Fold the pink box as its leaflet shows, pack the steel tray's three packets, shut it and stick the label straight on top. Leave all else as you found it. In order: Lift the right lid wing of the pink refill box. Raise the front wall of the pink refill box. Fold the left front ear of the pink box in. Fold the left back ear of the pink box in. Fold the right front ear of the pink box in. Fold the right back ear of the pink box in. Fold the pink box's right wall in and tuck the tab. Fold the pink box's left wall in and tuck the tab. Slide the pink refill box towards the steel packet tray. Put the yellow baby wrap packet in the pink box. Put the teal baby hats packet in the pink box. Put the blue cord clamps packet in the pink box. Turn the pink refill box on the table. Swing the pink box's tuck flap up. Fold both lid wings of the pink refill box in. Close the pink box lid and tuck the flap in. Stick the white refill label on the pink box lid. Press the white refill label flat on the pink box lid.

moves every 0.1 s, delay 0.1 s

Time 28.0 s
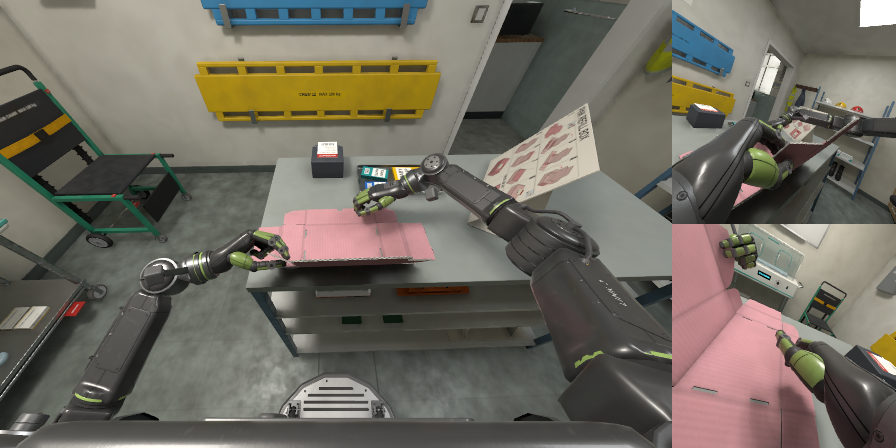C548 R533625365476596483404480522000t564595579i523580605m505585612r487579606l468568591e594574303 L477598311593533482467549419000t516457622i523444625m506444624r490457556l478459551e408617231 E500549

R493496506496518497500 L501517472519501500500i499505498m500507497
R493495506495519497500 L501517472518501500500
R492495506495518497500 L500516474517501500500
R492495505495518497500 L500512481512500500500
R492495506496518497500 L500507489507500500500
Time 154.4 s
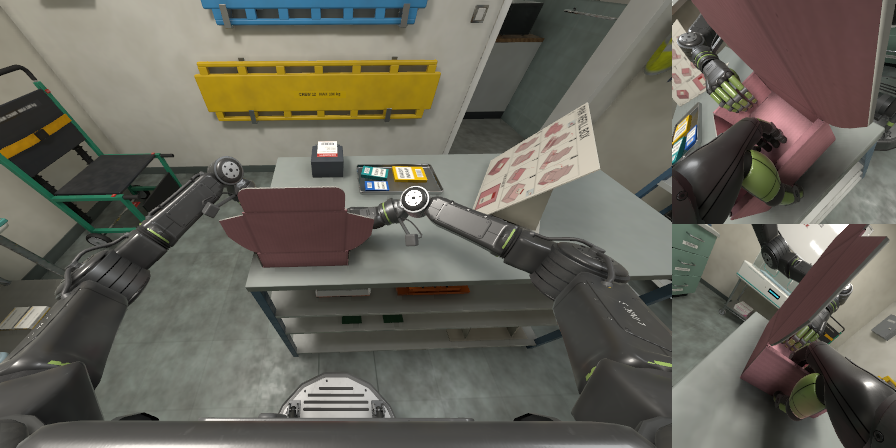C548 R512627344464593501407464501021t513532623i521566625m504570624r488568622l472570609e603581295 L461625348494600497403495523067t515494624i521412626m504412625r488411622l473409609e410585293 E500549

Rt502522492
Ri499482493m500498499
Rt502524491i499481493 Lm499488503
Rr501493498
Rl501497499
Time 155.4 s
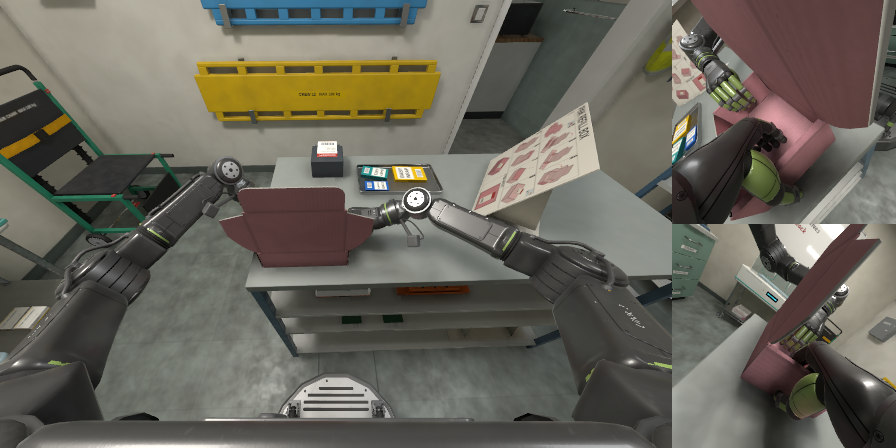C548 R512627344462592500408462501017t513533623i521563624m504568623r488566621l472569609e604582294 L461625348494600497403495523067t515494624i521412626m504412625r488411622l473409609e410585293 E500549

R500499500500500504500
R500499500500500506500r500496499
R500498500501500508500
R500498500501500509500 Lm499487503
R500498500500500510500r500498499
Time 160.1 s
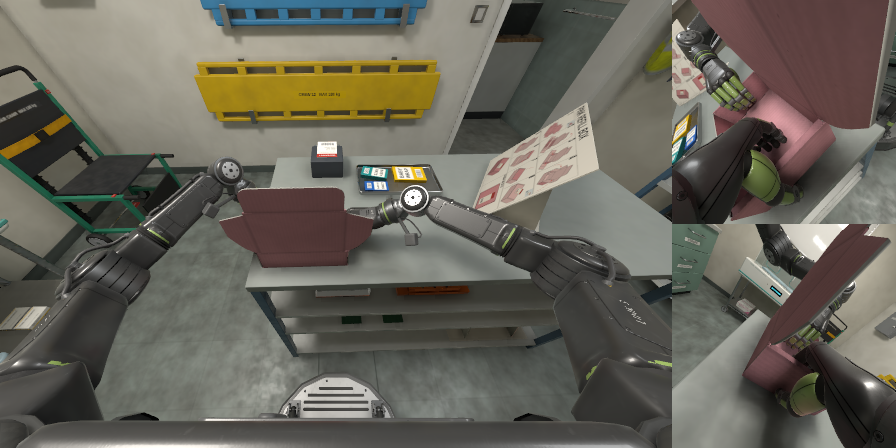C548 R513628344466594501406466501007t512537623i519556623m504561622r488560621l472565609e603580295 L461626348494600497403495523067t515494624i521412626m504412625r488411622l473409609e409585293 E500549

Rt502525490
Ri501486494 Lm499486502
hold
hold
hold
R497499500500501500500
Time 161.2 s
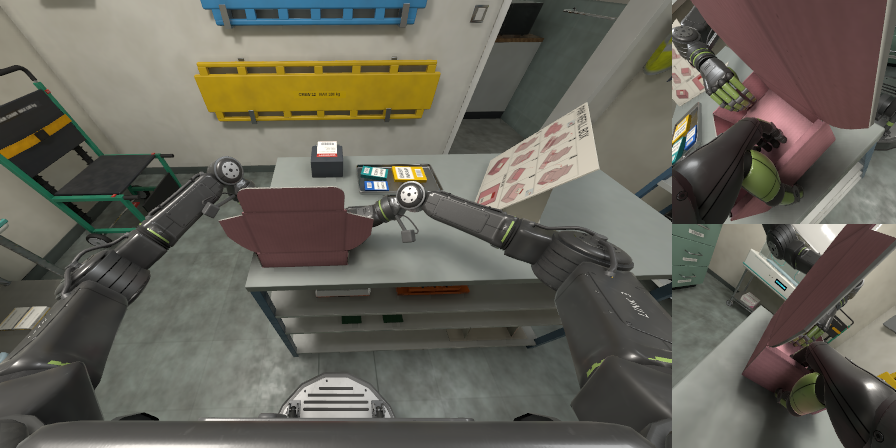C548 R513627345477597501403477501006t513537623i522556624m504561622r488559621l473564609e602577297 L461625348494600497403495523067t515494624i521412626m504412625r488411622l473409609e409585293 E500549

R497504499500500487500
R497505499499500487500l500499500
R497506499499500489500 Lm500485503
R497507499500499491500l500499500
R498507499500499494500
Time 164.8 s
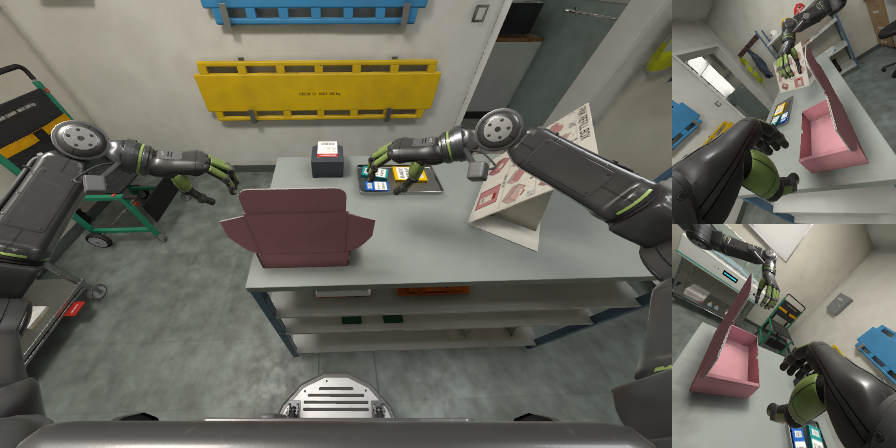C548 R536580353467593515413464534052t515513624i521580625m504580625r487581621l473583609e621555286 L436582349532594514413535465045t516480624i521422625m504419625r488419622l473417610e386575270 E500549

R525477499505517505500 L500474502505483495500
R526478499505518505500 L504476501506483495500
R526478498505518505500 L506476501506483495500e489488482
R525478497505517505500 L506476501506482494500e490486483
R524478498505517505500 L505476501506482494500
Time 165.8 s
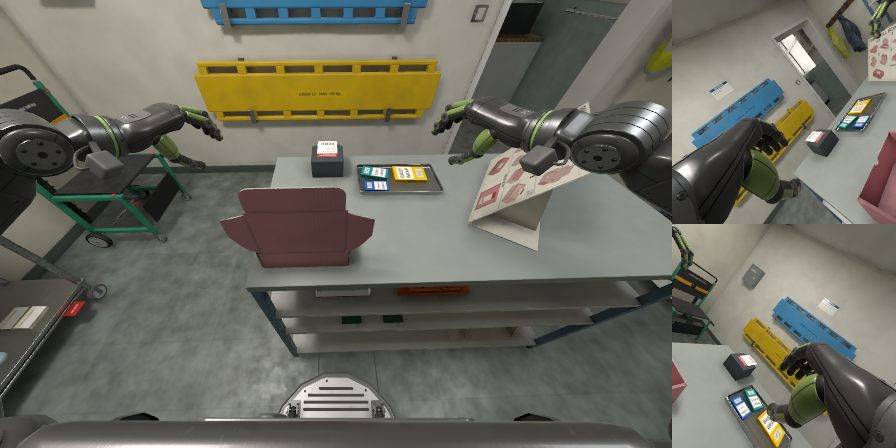C548 R563556355472581552458441569052t515513624i521580625m504580625r487581621l473583609e636549259 L439556353527581552458558430052t515487625i521420625m504419625r488419622l473417610e376565256 E500549

R519483499504514504500 L505482501505487496500
R512489499503510503500 L502487501504491497500
R505495499 L501494500
L500498499
hold
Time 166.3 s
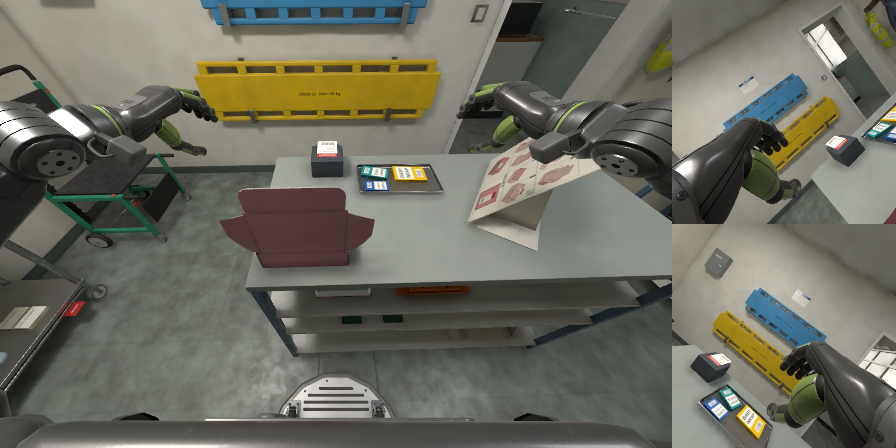C548 R570550355478576561474435572052t515513624i521580625m504580625r487581621l473583609e638549254 L441550355522576561474565428052t515487625i521420625m504419625r488419622l473417610e378566260 E500549

hold
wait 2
R501499498 L499499498
hold
hold
R500499498
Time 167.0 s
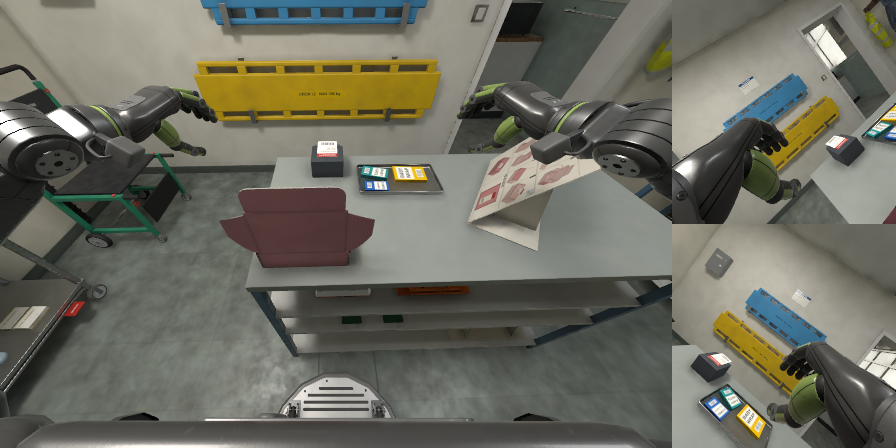C548 R570550355478576561474435572052t515513624i521580625m504580625r487581621l473583609e638549254 L440550354522576561473564428052t515487625i521420625m504419625r488419622l473417610e377566259 E500549

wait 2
B499503496
B496509489
B494516480
B491523473
B489530465
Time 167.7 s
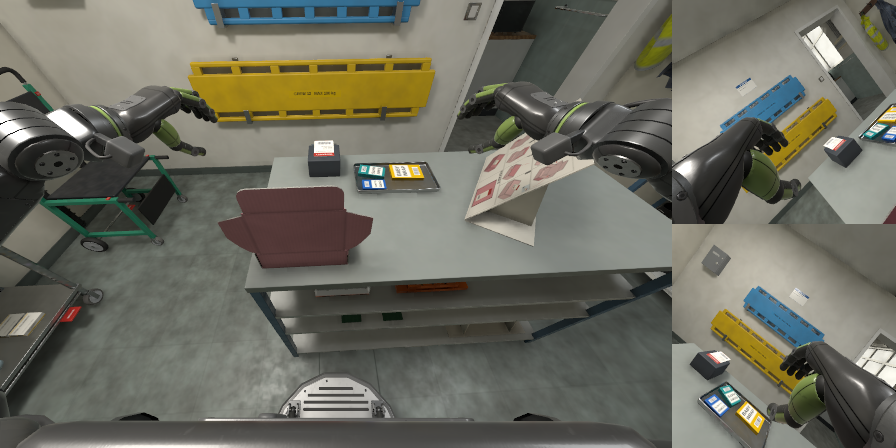C549 R570551354478576560474436572052t515513624i521580625m504580625r487581621l473583609e637549253 L440550354522577560473564428052t515487625i521420625m504419625r488419622l473417610e376566259 E500549

B487536458
B486541451
R499499500 B484546445
B482551439
B481556433
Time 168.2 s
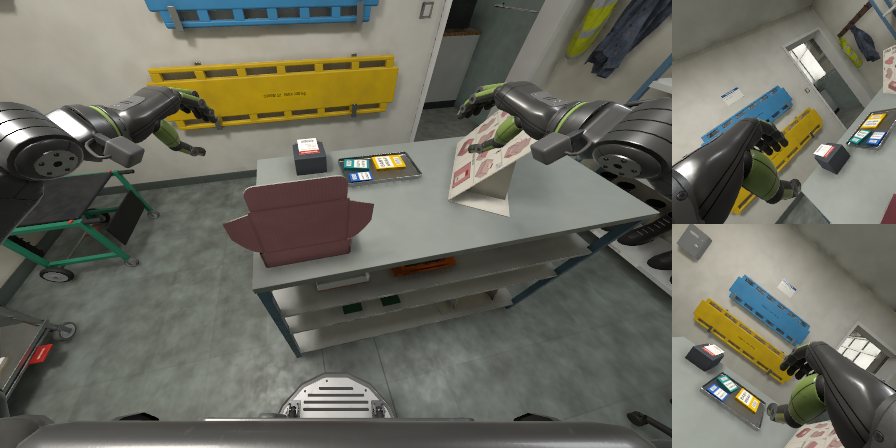C548 R570550355478576561474435572052t515513624i521580625m504580625r487581621l473583609e637549254 L440550354522577561473564428052t515487625i521420625m504419625r488419622l473417610e377566259 E500549

B480559429
B480562426
B479566423
B478567421
B478569418
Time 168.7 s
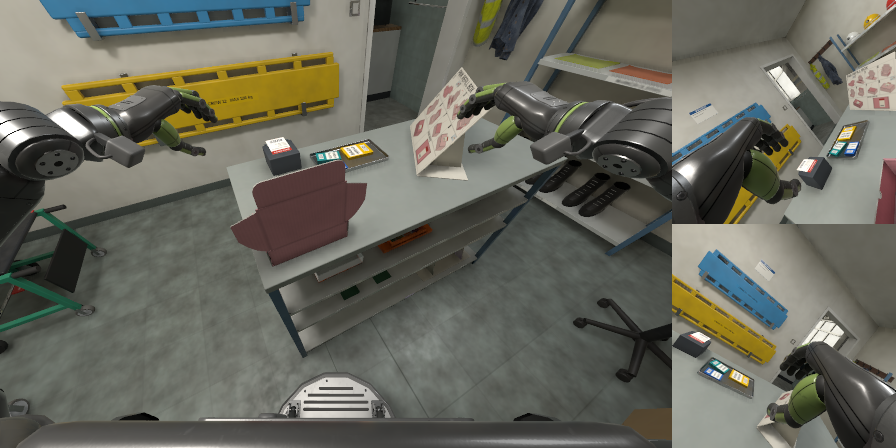C548 R570550355478576561474435572052t515513624i521580625m504580625r487581621l473583609e637549254 L440550354522576561473564428052t515487625i521420625m504419625r488419622l473417610e377566260 E500549

B478569417
B478568419
B478568420
B479566422
B479564424
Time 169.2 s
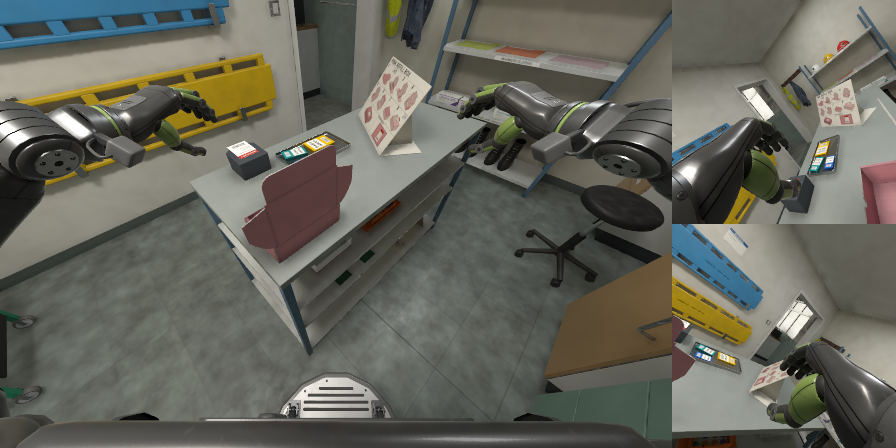C548 R570550355478576561474435572052t515513624i521580625m504580625r487581621l473583609e638549254 L440550354522576561473564428052t515487625i521420625m504419625r488419622l473417610e377566260 E500549

B480561428
B481558431
B482553437
B483548442
B485543448
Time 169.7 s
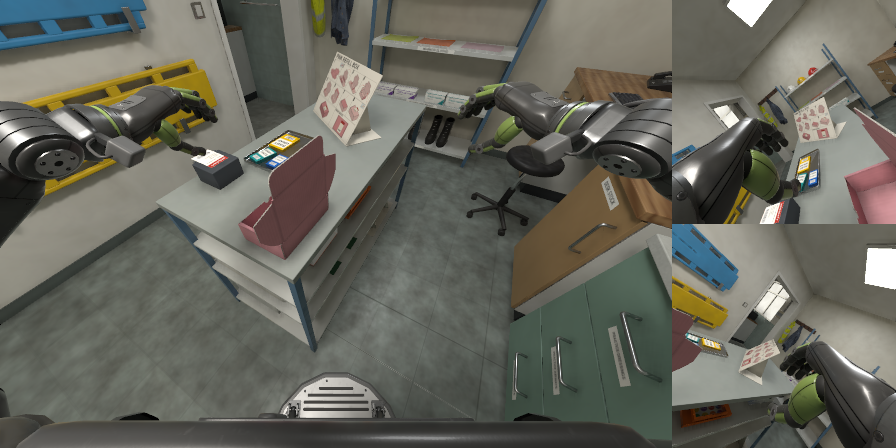C548 R570550355478576561474435572052t515513624i521580625m504580625r487581621l473583609e638549254 L441550354522576561474565428052t515487625i521420625m504419625r488419622l473417610e378566260 E500549

B487538455
B489532462
B490525470
B493518477
B495512485
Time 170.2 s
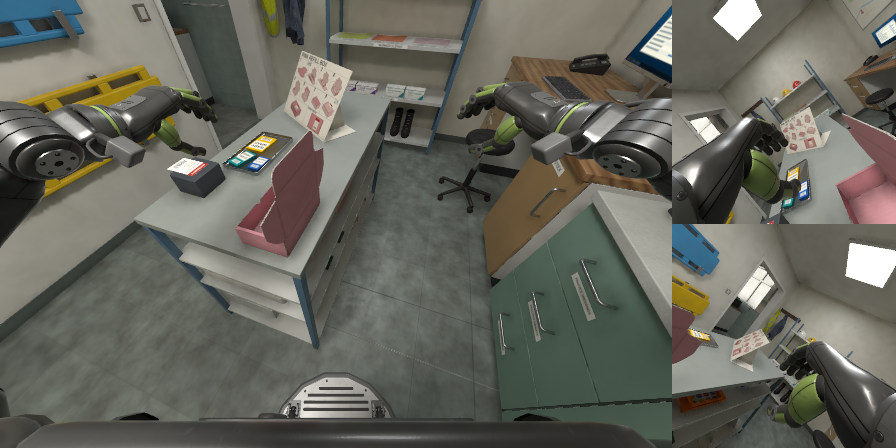C548 R571550355478576561474435572052t515513624i521580625m504580625r487581621l473583609e639549254 L441550354522576561474564428052t515487625i521420625m504419625r488419622l473417610e378566260 E500549

hold
B499503498
B500505499
B500509497
B500513496
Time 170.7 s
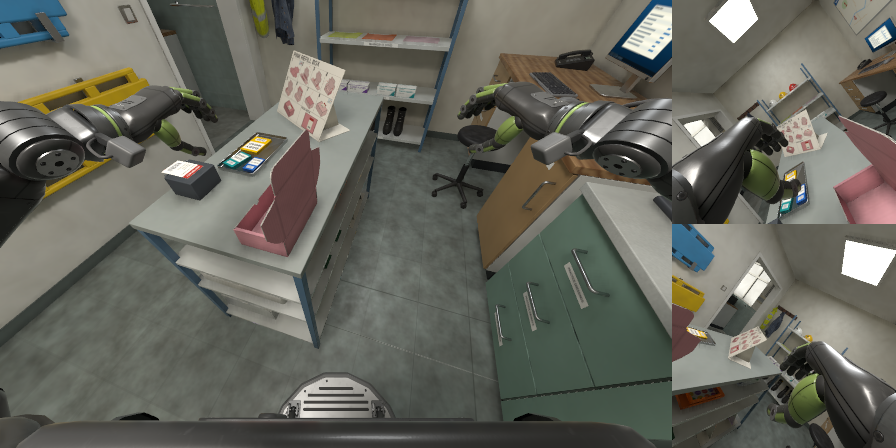C548 R570550355478576561474435572052t515513624i521580625m504580625r487581621l473583609e637549254 L440550354522577561473564428052t515487625i521420625m504419625r488419622l473417610e377566259 E500549

B500518495
B500522493
B499525492
B499529491
B500533490
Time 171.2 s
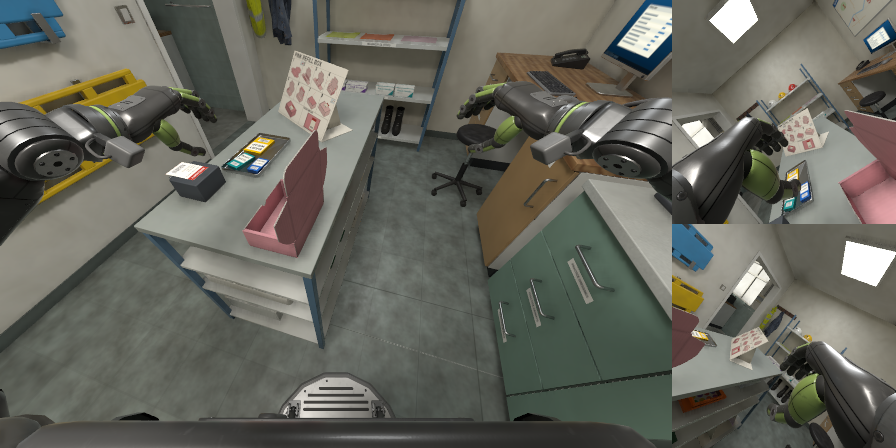C548 R570550355478576561474435572052t515513624i521580625m504580625r487581621l473583609e638549254 L440550354522577561473564428052t515487625i521420625m504419625r488419622l473417610e377566259 E500549

B500536488
B500539487
B499543487
B499546486
B500549485
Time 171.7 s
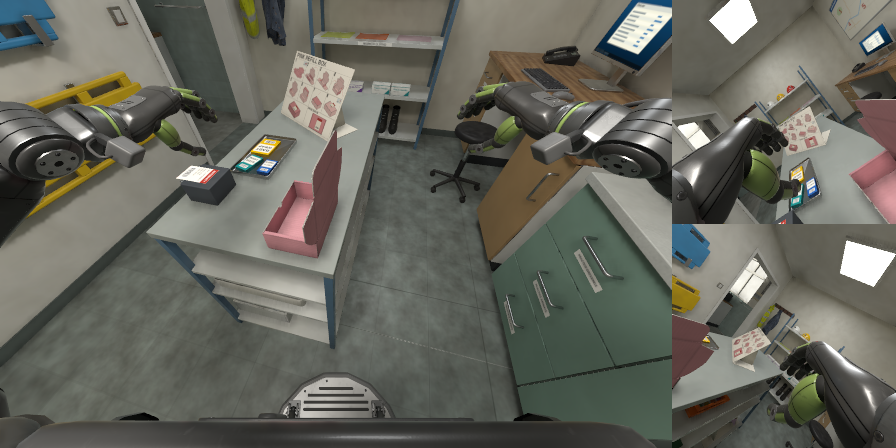C548 R570550355478576561474435572052t515513624i521580625m504580625r487581621l473583609e637549254 L440550354522577561473564428052t515487625i521420625m504419625r488419622l473417610e377566259 E500549

B500552483
B500555483
B500557482
B500559481
B499561481
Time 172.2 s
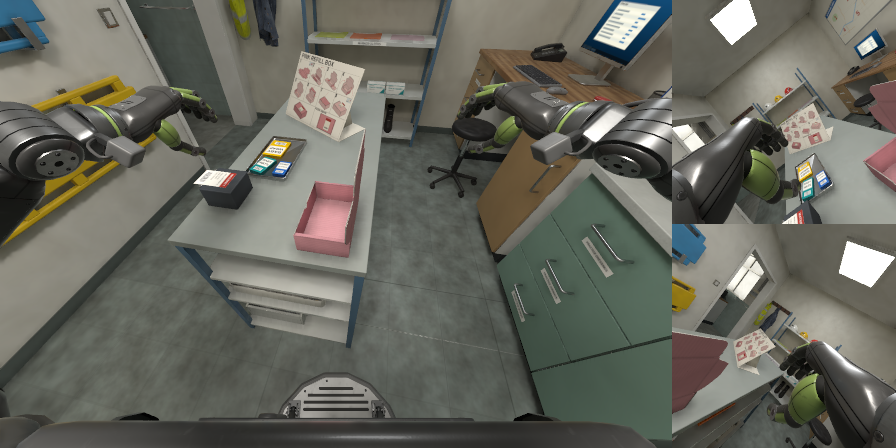C548 R570550355478576561474435572052t515513624i521580625m504580625r487581621l473583609e637549254 L440550354522577561473564428052t515487625i521420625m504419625r488419622l473417610e377566260 E500549

B499563481
B500565480
B500566479
B500568478
B500568478
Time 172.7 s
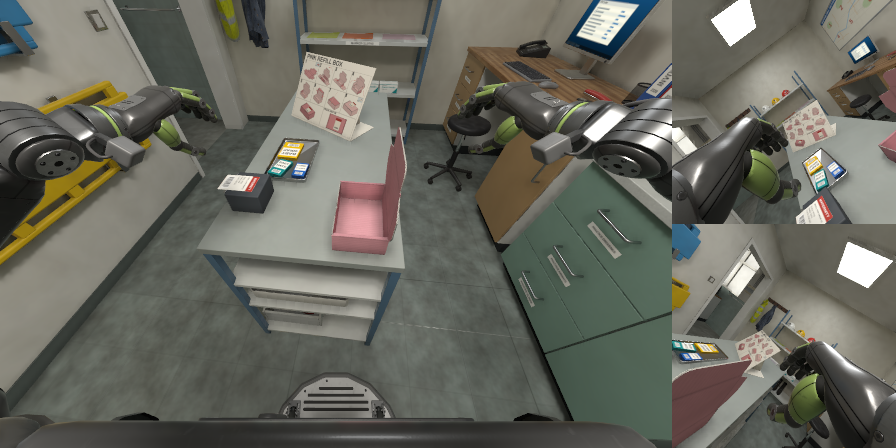C548 R570550355478576561474435572052t515513624i521580625m504580625r487581621l473583609e638549254 L440550354522576561473564428052t515487625i521420625m504419625r488419622l473417610e377566260 E500549

B500569478
B500569478
B500570478
B500569479
B500569479
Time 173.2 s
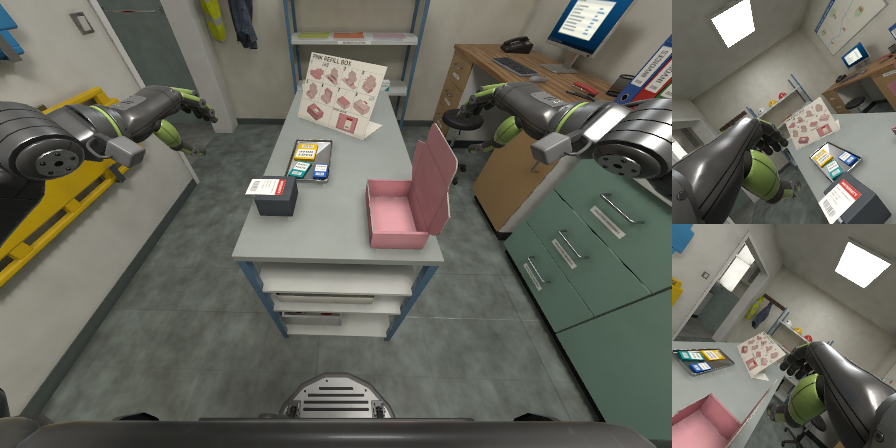C548 R570550355478576561474435572052t515513624i521580625m504580625r487581621l473583609e638549254 L440550354522576561473564428052t515487625i521420625m504419625r488419622l473417610e377566260 E500549

B500569478
B500568478
B500566479
L501499499 B500565480
B500564480
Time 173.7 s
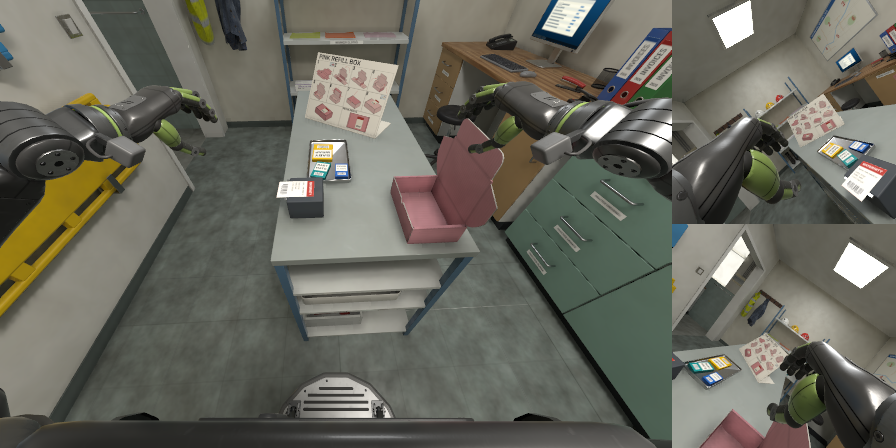C548 R570550355478576561474435572052t515513624i521580625m504580625r487581621l473583609e638549254 L441550354522576561474564428052t515487625i521420625m504419625r488419622l473417610e378566260 E500549

B500563480
B499560481
B499558482
B500555483
B500552483
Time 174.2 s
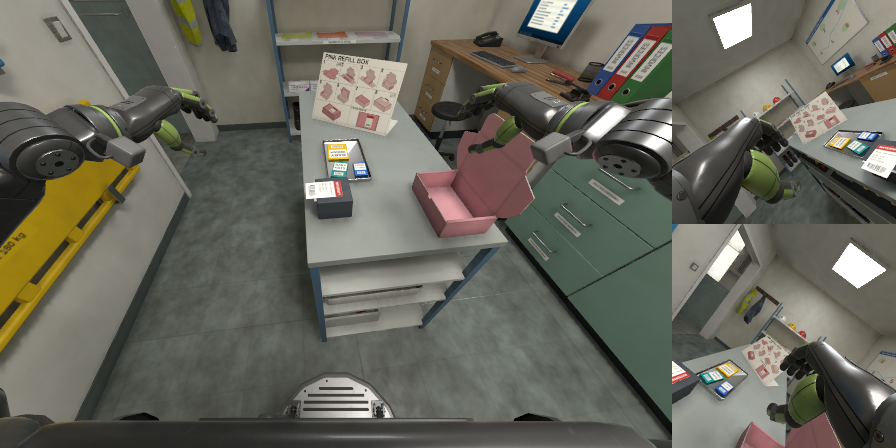C548 R570550355478576561474435572052t515513624i521580625m504580625r487581621l473583609e638549254 L441550354522576561474564428052t515487625i521420625m504419625r488419622l473417610e378566259 E500549

B500550484
B500548485
B500544486
B499540487
B499537489
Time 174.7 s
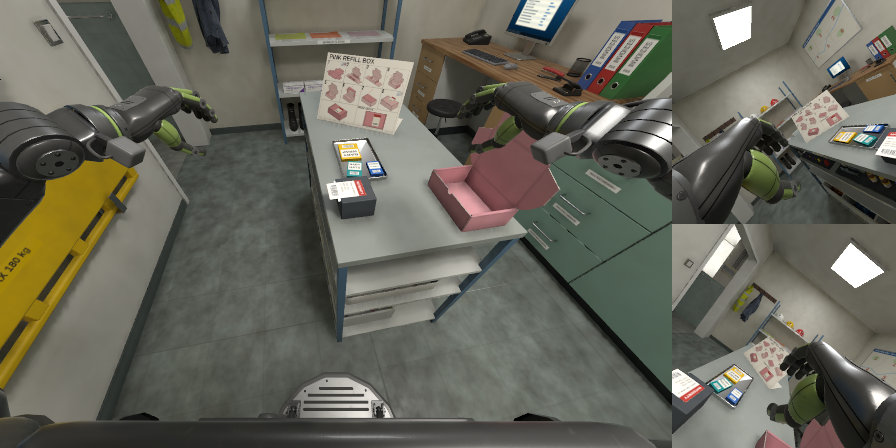C548 R570550355478576561474435572052t515513624i521580625m504580625r487581621l473583609e638549254 L441550354522576561474564428052t515487625i521420625m504419625r488419622l473417610e378566259 E500549

B499534490
B500530491
B500527491
B500522493
B500518494
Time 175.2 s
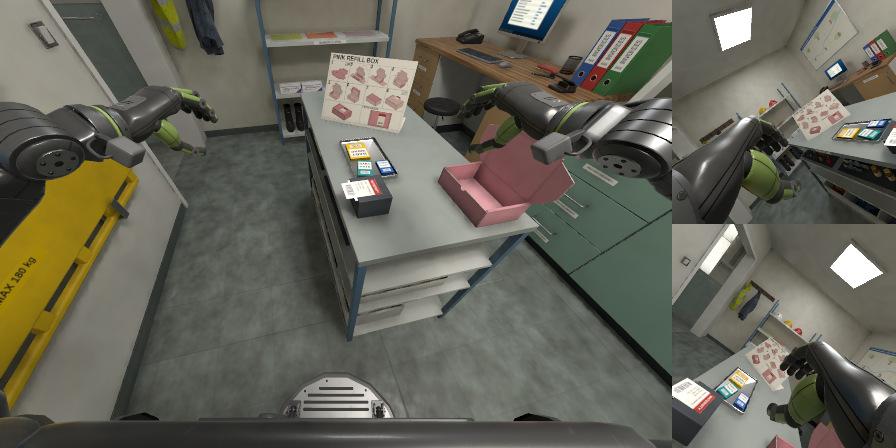C548 R570550355478576561474435572052t515513624i521580625m504580625r487581621l473583609e638549254 L441550354522576561474564428052t515487625i521420625m504419625r488419622l473417610e378566260 E500549

B500514496
B499511497
B499507498
hold
B502503496
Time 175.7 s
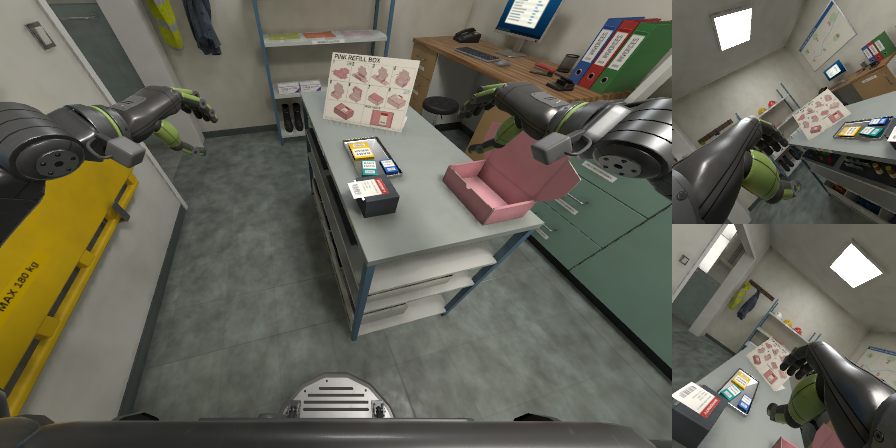C548 R570550355478576561474436572052t515513624i521580625m504580625r487581621l473583609e638549254 L441550354522576561474564428052t515487625i521420625m504419625r488419622l473417610e378566259 E500549

B504508490
B506515483
B508521477
B511526470
B514531464
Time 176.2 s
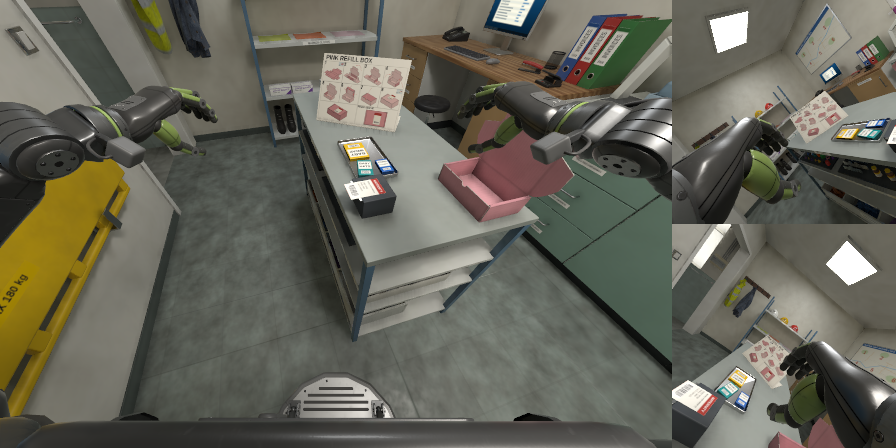C548 R570550355478576561474435572052t515513624i521580625m504580625r487581621l473583609e637549254 L440550354522577561473564428052t515487625i521420625m504419625r488419622l473417610e376566259 E500549

B516536458
B518541453
B520545448
B522549444
B524553439
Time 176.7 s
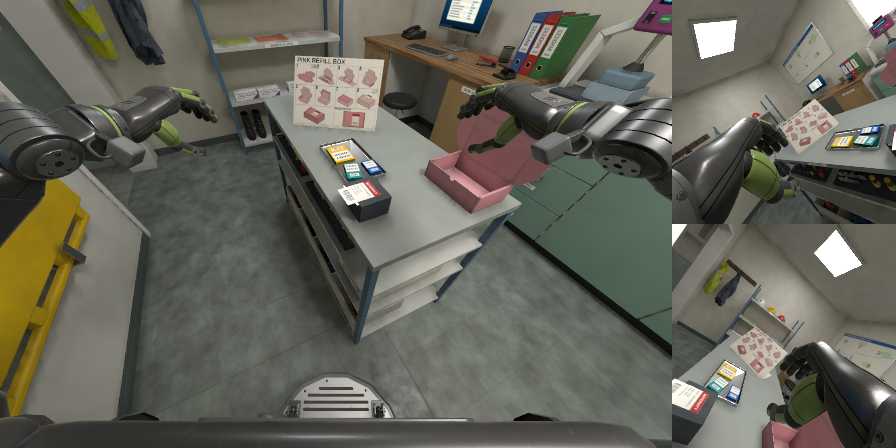C548 R570550355478576561474435572052t515513624i521580625m504580625r487581621l473583609e637549254 L440550354522576561473564428052t515487625i521420625m504419625r488419622l473417610e377566260 E500549

B525555435
B527558431
B528561429
B530563426
B531564424
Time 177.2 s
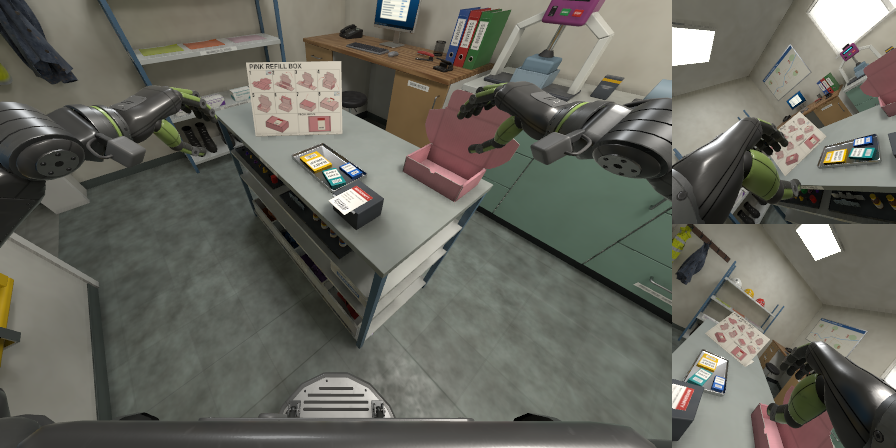C548 R570550355478576561474435572052t515513624i521580625m504580625r487581621l473583609e638549254 L440550354522576561473564428052t515487625i521420625m504419625r488419622l473417610e377566260 E500549

B531565424
B531566423
B531566423
B531566423
B530564425
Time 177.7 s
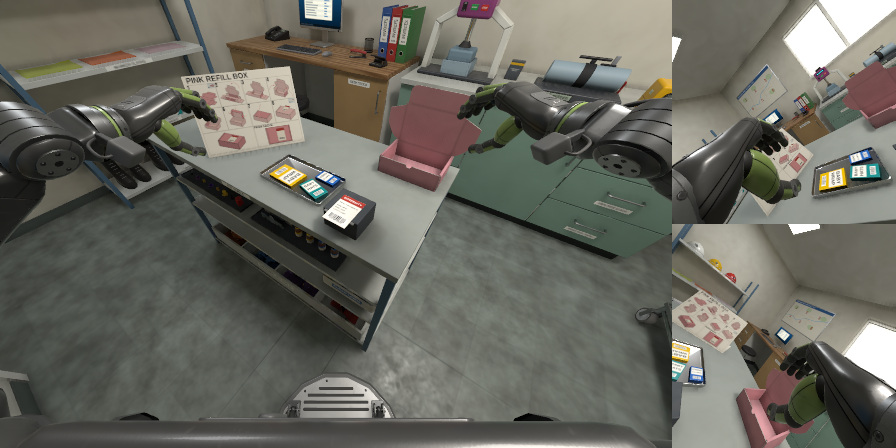C548 R570550355478576561474435572052t515513624i521580625m504580625r487581621l473583609e635549252 L441550354522576561473564428052t515487625i521420625m504419625r488419622l473417610e375566265 E500549

B529562427
B528561429
B527559431
B526556435
B524552439
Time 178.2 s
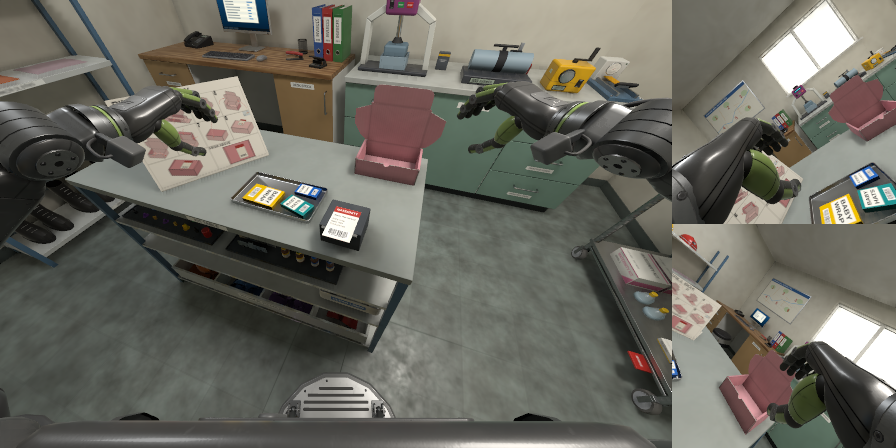C548 R570550355478576561474435572052t515513624i521580625m504580625r487581621l473583609e638549254 L441550354522576561473564428052t515487625i521420625m504419625r488419622l473417610e378566260 E500549

B522548444
B520544449
B518540453
B515535459
B513530465
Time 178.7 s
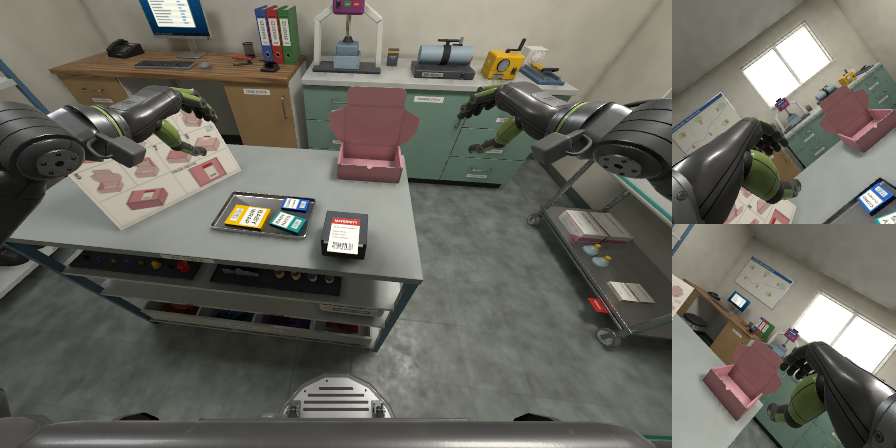C548 R571550355478576561474436572052t515513624i521580625m504580625r487581621l473583609e638549254 L441550354522577560474564428052t515487625i521420625m504419625r488419622l473417610e378566259 E500549

B511525471
B508520477
B505514484
B503508491
hold
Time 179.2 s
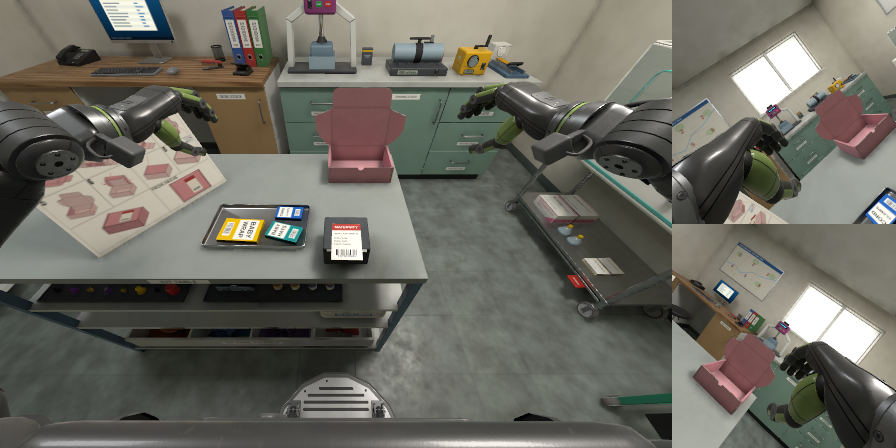C548 R571550354478576561474436572052t515513624i521580625m504580625r487581621l473583609e639549253 L441550354522577560474564428052t515487625i521420625m504419625r488419622l473417610e378566259 E500549

hold
hold
hold
hold
hold
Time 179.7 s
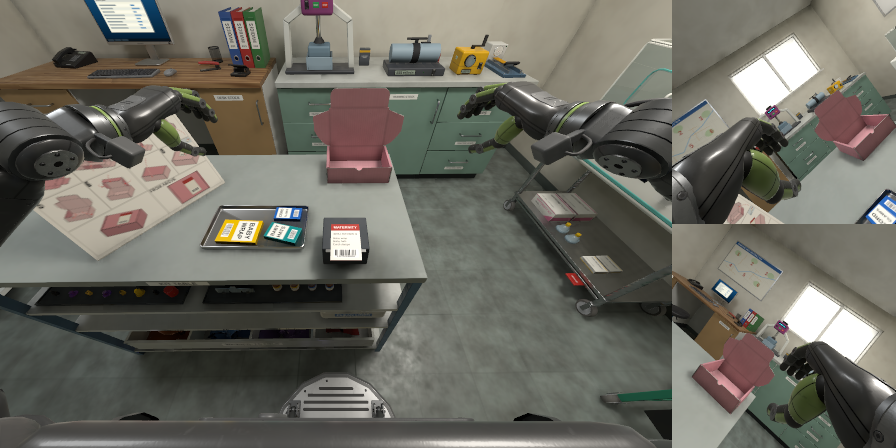C548 R570550355478576561474435572052t515513624i521580625m504580625r487581621l473583609e637549254 L440550354522576561473564428052t515487625i521420625m504419625r488419622l473417610e377566259 E500549

B504505496
B513515488
B524526479
B529532475
B527530477
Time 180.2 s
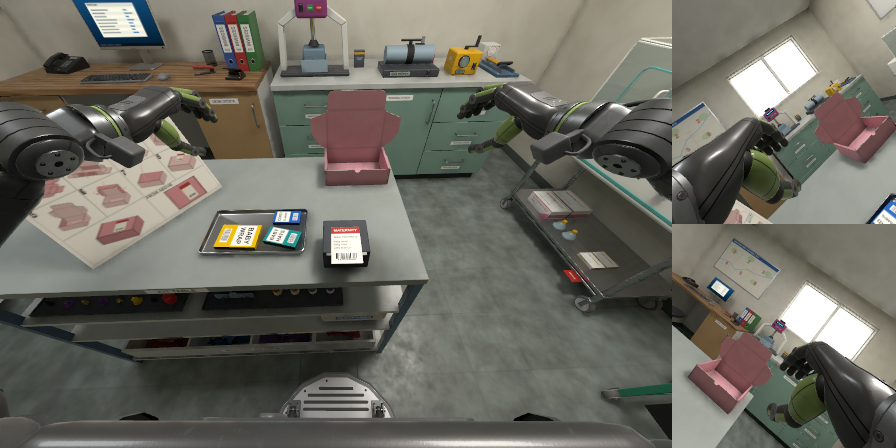C548 R570550355477576561475435572052t515513624i521580625m504580625r487581621l473583609e636549256 L440549355521576561473565429052t515487625i521420625m504419625r488419622l473417610e375566261 E500549

B518521484
hold
hold
hold
hold
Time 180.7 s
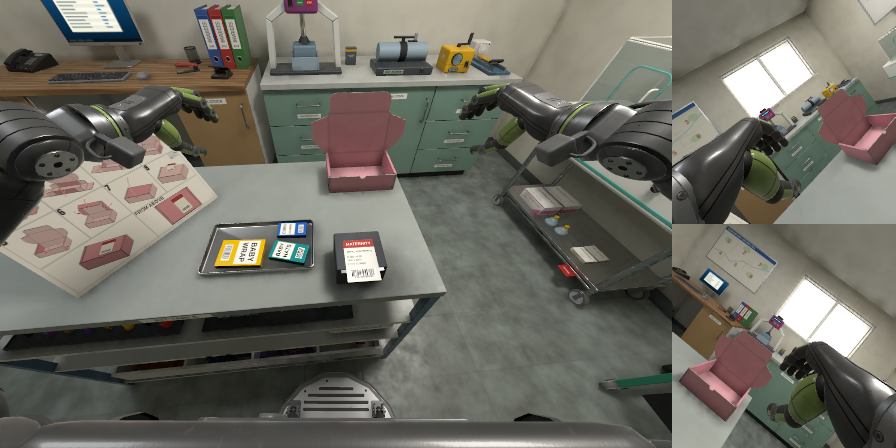C549 R572550353478577561474436572052t515513624i521580625m504580625r487581621l473583609e640549251 L442550353522576560474564428052t515487625i521420625m504419625r488419622l473417610e379566258 E500549

hold
hold
hold
hold
hold
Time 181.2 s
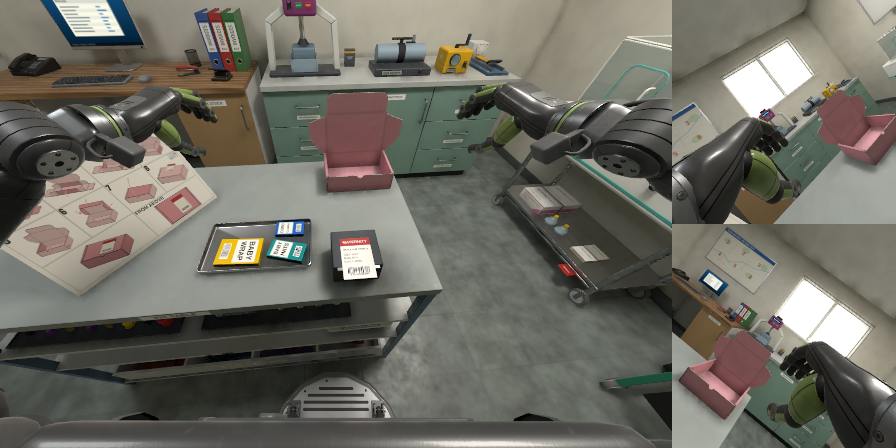C549 R570550355478577560474436572052t515513624i521580625m504580625r487581621l473583609e638549253 L441550354522577560474564428052t515487625i521420625m504419625r488419622l473417610e378566259 E500549

hold
R494506507498501500500t500506500i500495500m500495500r500495500l500495500
R485515516495502499500
R477524525492503498500i500495500m500495500r500495500l500495500 L499500501
R474529530491504498500t500504499i500498500m500499500
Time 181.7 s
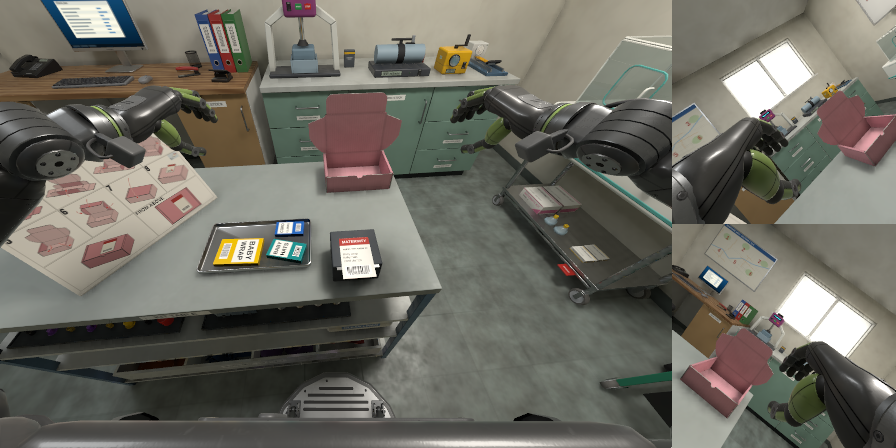C548 R567553358479579558475438574044t515517625i521577625m504577625r488577621l473579609e636549260 L440550354522576561473564428052t515487625i521420625m504419625r488419622l473417610e377566260 E500549

R471532532491504498500t501511498i500495499m500498499
R471532532491504498500t500503500i500498500m500499500
R471532532490504498500t500497501i500500501
R470532533490505498500i500502501e466503543
R471532533490505497500i500501500e463502540
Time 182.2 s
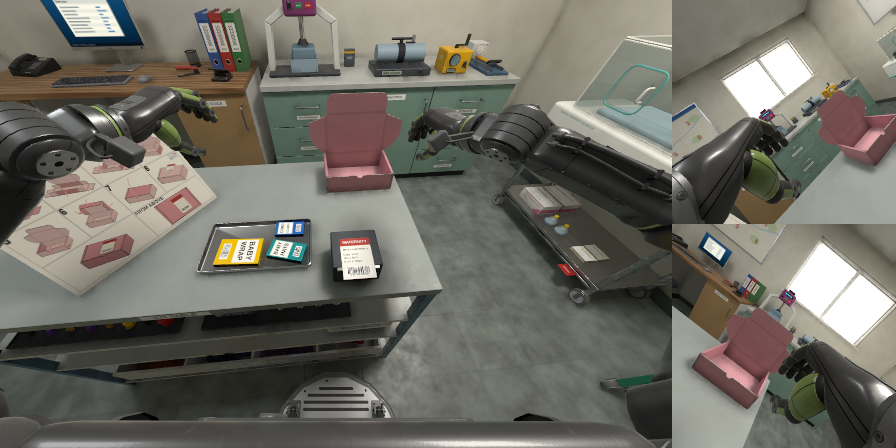C548 R553571375486589544478454586035t515523624i521573625m504574625r488575621l473577609e623553283 L441550354522577561473564428052t515487625i521420625m504419625r488419622l473417610e378566259 E500549

R471531533491504497500
R471532533491504498500
R471533533490504498500
R471533533490504498500
R472532532491504498500
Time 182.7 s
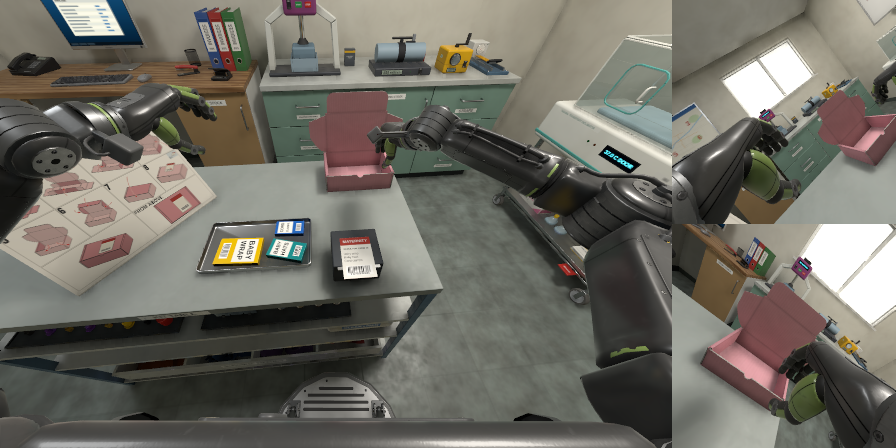C548 R537589392493596527484472595039t515520625i521574625m504574625r488575621l473577609e601555303 L441549354522577561473564428052t515487625i521420625m504419625r488419622l473417610e378566259 E500549

R474530530492504498500
R478526527493504498500
R485517518495503499500
R494508508
R500501502
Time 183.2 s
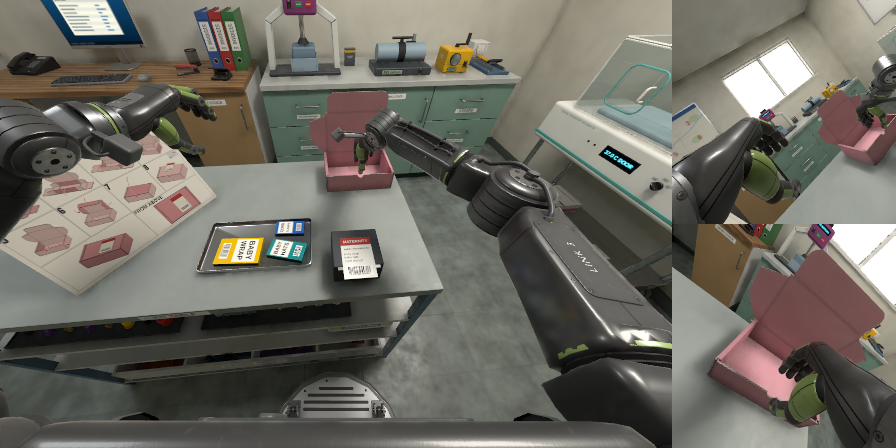C549 R524604406498599512490488599039t515520625i521574625m504574625r488575621l473577609e572558312 L441549354522577561474564428052t515487625i521420625m504419625r488419622l473417610e378566259 E500549

hold
R502498499500500500500
hold
hold
hold
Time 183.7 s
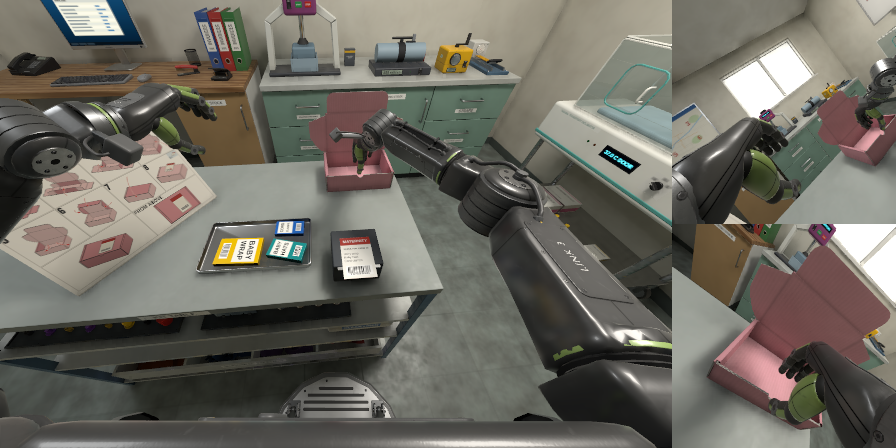C549 R524605407499599512490488599039t515520625i521574625m504574625r488575621l473577609e569558313 L441549354522576561473564428052t515487625i521420625m504419625r488419622l473417610e378566259 E500549

hold
R502498499
hold
R502498499
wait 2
R501499499
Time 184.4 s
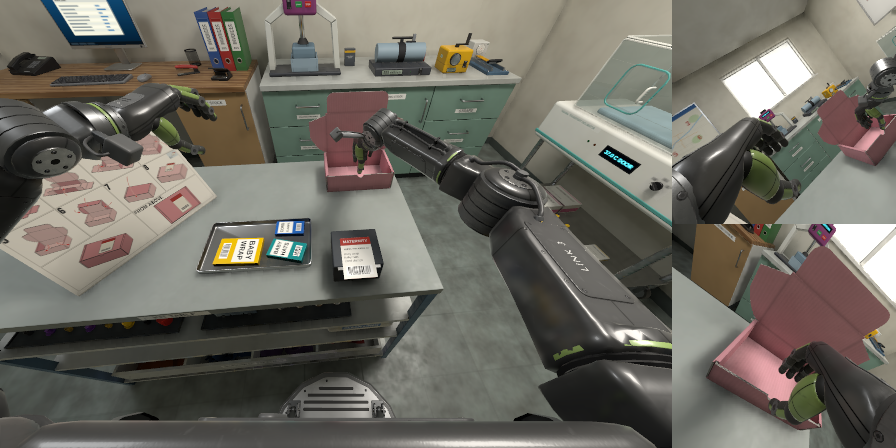C549 R524605408499599512490488599039t515520625i521574625m504574625r488575621l473577609e570558313 L441549354522576561474564428052t515487625i521420625m504419625r488419622l473417610e378566259 E500549

R501504499t500504500i500495500m500496500r500495500l499495500
R501512498
R502521497t500506500i500495500m500496500r500495500l500495500
R502526498t500505500i500495500m500496500r500495500l500495500e496511497
R502524499t500505500i500495500m500496500r500495500l500495500e494508498
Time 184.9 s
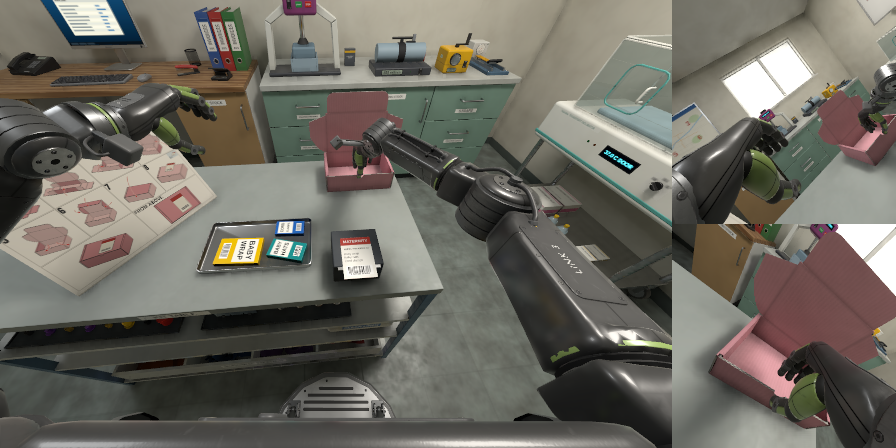C549 R525612407499599512490488599029t515525625i521569625m504570625r488569621l472571609e569561312 L441549354522576561474564428052t515487625i521420625m504419625r488419622l473417610e378566259 E500549

R501516498t500505500i500495500m500496500r500495500l500495500
R501508498t500505500i500495500m500496500r500495500l500495500
Rt500505500i500495500m500496500r500495500l500495500
Rt500505500i500495500m500496500r500495500l500495500
R501499498t500505500i500495500m500495500r500495500l500495500
